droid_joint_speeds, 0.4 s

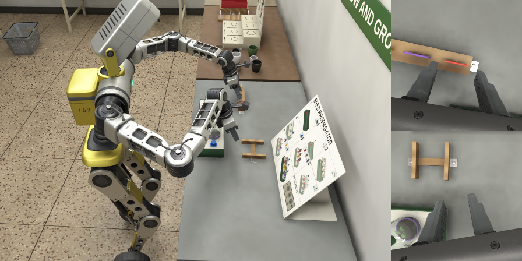R joints 82 42 -74 107 -111 89 54, 503 -154 175, 37 5 -93, 13 -99 0, 32. L joints 80 44 -85 81 71 -68 -148, 595 242 91, 38 -5 -92, -14 -99 0, 53. Torso joints 425. Base. Camera 292 -1135 1065, 4 75 -66, 100 -7 -2

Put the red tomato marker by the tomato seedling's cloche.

[-0.01, 0.02, 0.00, -0.02, 0.00, -0.01, -0.01, 0.71, 0.00, 0.00, 0.00, 0.00, 0.00, 0.00, 0.00, 0.52, 0.000, 0.000, 0.000, 0.000]
